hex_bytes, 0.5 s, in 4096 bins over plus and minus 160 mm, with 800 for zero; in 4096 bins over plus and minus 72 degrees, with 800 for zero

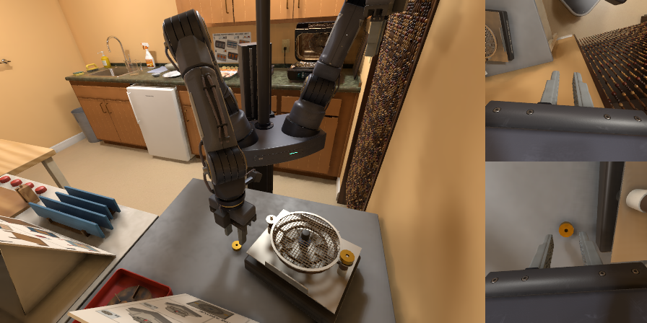R -49 482 374, 0 100 0, 78 0 -63, 38. L 316 97 609, 1 100 0, 63 0 77, 20. Base. Camera 539, -3 56 83, 100 6 0

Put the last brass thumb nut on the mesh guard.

7FB7FC9EA800800800A74800800800800800800D27800800800
